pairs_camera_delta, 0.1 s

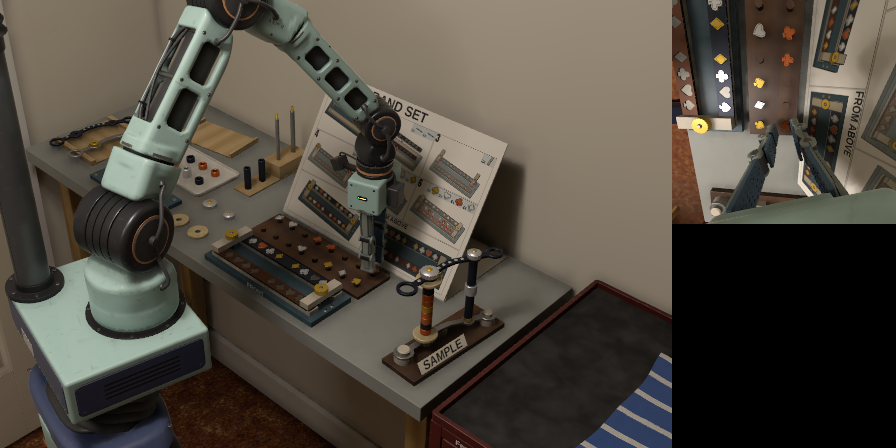R 66 59 1769, 0 83 56, 45 -50 74, 24. Base. Camera 1093, 0 -83 -56

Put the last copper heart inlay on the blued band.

position x=+1 y=+3 z=+2 rotation rx=+0.3 ry=-0.2 rz=-0.1 | base forward=+0 left=+0 turn_left=+0.0
